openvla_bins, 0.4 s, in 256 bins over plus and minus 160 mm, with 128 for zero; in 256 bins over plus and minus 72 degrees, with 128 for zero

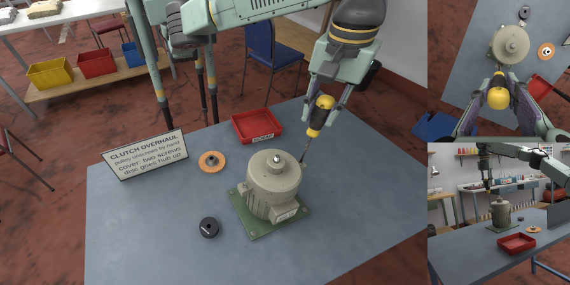R 221 -60 434, 7 67 73, -77 -43 47, 31. Base. Camera 628, -8 -67 -74

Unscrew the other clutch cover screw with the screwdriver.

129 132 133 129 138 139 46 128 128 128
